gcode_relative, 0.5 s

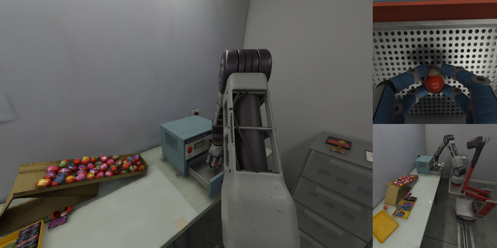R 696 -391 66, -1 0 -100, 0 100 0, 18, tips 19 -18 145, 18 17 145, -18 16 145, -18 -17 146. Base. Camera 309 133 592, 72 -57 -38, -62 -78 0

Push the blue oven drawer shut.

G91 G1 X0.0 Y0.0 Z0.0 A0.0 B0.0 C0.0 S35.9
M100 (thumb) 0.0 -3.6 1.0
M100 (index) 0.0 3.3 1.0
M100 (middle) 0.0 4.6 1.9
M100 (ring) 0.0 -3.4 1.0
